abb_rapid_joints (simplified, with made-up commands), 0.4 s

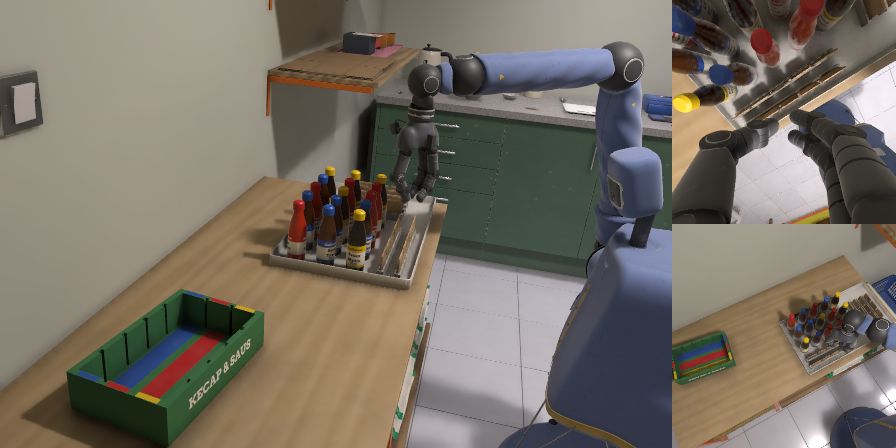R joints 170 -9 -136 85 -2 81 -23, 569 243 182, -1 0 -100, -43 -90 0, 12, tips 0 -18 177, 15 16 178, -15 16 178. Torso joints 199. Base. Camera 168 1551 663, 38 -84 -39, -90 -44 7
MoveAbsJ [169.7,-9.4,-136.3,85.0,-2.4,81.4,-22.6], v10, fine, tool0;
g_MoveTo 11.8;
Set_thumb [0.0,-17.8,176.9];
Set_index [15.2,16.4,178.3];
Set_middle [-15.2,16.4,178.3];
Set_torso [198.6];
Set_base [0.0,0.0,0.0];

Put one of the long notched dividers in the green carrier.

MoveAbsJ [167.3,-6.8,-129.7,88.3,-25.1,77.1,-20.8], v80, fine, tool0;
Set_thumb [0.0,-18.2,177.0];
Set_index [15.2,16.4,178.6];
Set_middle [-15.2,16.4,178.6];
